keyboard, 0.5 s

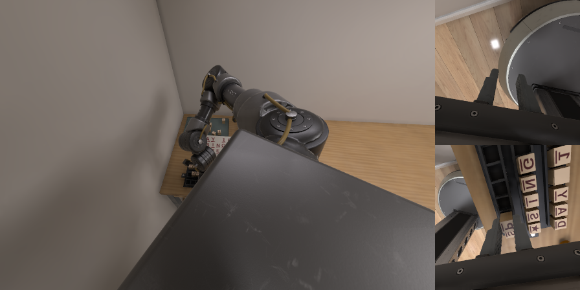R -53 671 292, 0 100 0, 7 0 100, 19. L -154 1093 -277, 0 100 -1, 53 0 85, 30. Base. Head -58 53. Camera 1572, 0 79 61, 100 0 0

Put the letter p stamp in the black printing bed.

R> f12 s1 x10
